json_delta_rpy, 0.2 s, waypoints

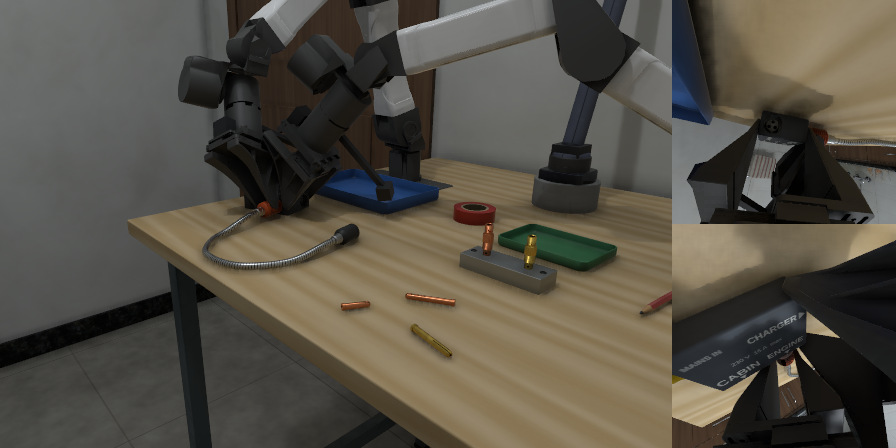R 403 -274 842, 31 50 -81, -32 85 41, 23. L 350 -263 843, 23 -65 -73, 93 36 -2, 60. Camera 807 357 1056, -62 -72 -32, -76 65 -1

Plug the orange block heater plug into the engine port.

{"right": {"position": {"x": -1.6, "y": -0.5, "z": -0.1}, "rotation": {"roll": -0.1, "pitch": 0.3, "yaw": 0.1}, "grip": 0.18}, "left": {"position": {"x": -1.7, "y": -0.8, "z": 0.0}, "rotation": {"roll": 0.2, "pitch": -0.2, "yaw": 0.2}, "grip": 0.67}}
